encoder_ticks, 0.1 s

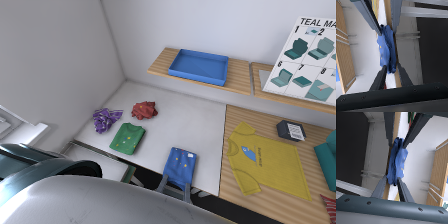R joints 3 24 -106 98 -75 -94 20, 238 -52 788, 95 12 -30, 30 0 95, 37. L joints 6 27 -109 100 -74 -94 22, 243 77 789, 95 -13 -29, -30 0 -95, 37. Torso joints 875. Base. Head 18 52. Camera 122 23 1593, 58 19 -79, 31 -95 0
2082,2321,838,3167,1196,981,2271,37,2111,2356,804,3189,1205,975,2293,37,875,0,0,2048,2253,2641

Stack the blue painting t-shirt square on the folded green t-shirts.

2083,2321,839,3171,1193,981,2269,28,2113,2358,805,3193,1201,974,2288,27,875,0,0,2048,2253,2641
